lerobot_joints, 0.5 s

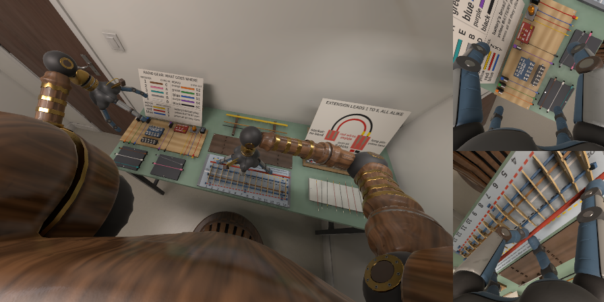R joints 31 59 -103 124 57 -98 92, 435 14 898, 1 0 -100, 100 5 1, 5, tips 0 -12 179, 136 0 166, 0 12 179, -139 0 164. L joints 95 59 -67 103 79 -104 70, 520 633 1063, 21 -27 -94, -37 -91 18, 195, tips 0 110 179, 110 0 179, 0 -110 179, -110 0 179. Torso joints 407. Base. Camera 100 20 1634, 48 13 -87, 25 -97 0
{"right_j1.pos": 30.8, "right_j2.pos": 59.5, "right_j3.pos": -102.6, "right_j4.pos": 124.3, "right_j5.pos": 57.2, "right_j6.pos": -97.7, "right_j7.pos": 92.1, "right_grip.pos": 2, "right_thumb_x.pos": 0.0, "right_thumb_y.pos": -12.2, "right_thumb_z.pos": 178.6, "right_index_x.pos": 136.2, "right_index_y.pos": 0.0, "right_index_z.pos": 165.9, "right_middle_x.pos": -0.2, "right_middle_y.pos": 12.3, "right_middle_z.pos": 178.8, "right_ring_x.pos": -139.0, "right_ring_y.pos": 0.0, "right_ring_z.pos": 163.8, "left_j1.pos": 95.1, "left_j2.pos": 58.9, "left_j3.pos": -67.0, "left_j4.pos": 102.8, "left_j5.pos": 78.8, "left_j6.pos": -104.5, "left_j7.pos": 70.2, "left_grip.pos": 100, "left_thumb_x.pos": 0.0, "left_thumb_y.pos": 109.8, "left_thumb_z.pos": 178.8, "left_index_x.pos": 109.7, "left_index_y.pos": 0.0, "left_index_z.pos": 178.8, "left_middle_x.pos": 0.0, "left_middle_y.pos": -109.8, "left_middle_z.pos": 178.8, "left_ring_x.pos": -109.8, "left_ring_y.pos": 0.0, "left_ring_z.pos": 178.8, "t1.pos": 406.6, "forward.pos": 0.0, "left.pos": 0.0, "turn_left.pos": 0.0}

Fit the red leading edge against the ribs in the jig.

{"right_j1.pos": 31.2, "right_j2.pos": 55.8, "right_j3.pos": -110.0, "right_j4.pos": 132.0, "right_j5.pos": 51.9, "right_j6.pos": -100.3, "right_j7.pos": 100.6, "right_grip.pos": 0, "right_thumb_x.pos": 0.0, "right_thumb_y.pos": -10.6, "right_thumb_z.pos": 177.8, "right_index_x.pos": 141.4, "right_index_y.pos": 0.0, "right_index_z.pos": 161.6, "right_middle_x.pos": -0.2, "right_middle_y.pos": 8.5, "right_middle_z.pos": 177.0, "right_ring_x.pos": -140.1, "right_ring_y.pos": 0.0, "right_ring_z.pos": 162.8, "left_j1.pos": 95.1, "left_j2.pos": 58.8, "left_j3.pos": -67.1, "left_j4.pos": 102.8, "left_j5.pos": 78.7, "left_j6.pos": -104.4, "left_j7.pos": 70.1, "left_grip.pos": 100, "left_thumb_x.pos": 0.0, "left_thumb_y.pos": 109.8, "left_thumb_z.pos": 178.8, "left_index_x.pos": 109.7, "left_index_y.pos": 0.0, "left_index_z.pos": 178.8, "left_middle_x.pos": 0.0, "left_middle_y.pos": -109.8, "left_middle_z.pos": 178.8, "left_ring_x.pos": -109.8, "left_ring_y.pos": 0.1, "left_ring_z.pos": 178.8, "t1.pos": 407.4, "forward.pos": 0.1, "left.pos": 0.1, "turn_left.pos": 0.0}
